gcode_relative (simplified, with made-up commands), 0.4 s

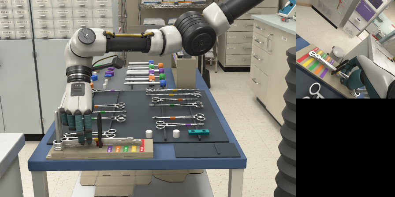R 532 -454 44, -1 0 -100, 66 75 0, 13, tips 15 32 125, 24 60 125, 6 61 126, -10 43 56, -22 42 51. Base. Camera 1027 289 426, -66 -69 -31, -72 70 -1

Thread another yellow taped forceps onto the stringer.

G91 G1 X-0.5 Y-0.4 Z37.3 A0.0 B0.0 C0.0 S28.3
M100 (thumb) 0.0 -5.0 -0.1
M100 (index) -0.1 6.4 -0.3
M100 (middle) 0.1 5.4 -0.3
M100 (ring) 0.3 -2.9 5.0
M100 (little) -0.4 -2.3 4.1
